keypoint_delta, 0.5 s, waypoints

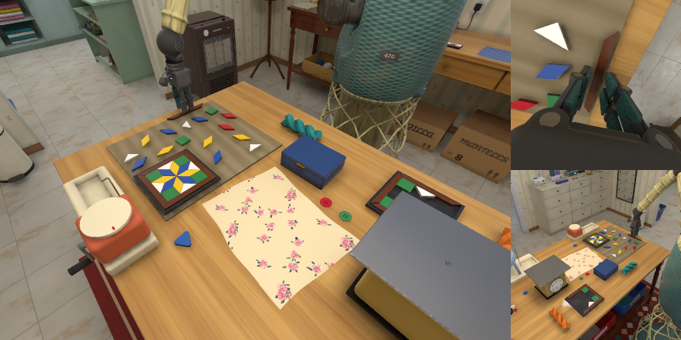R -285 526 888, 0 100 0, -68 0 73, 27. Base. Camera 577, -1 71 70, 100 1 0

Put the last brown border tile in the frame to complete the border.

R500518501499500500500500501 B500500500
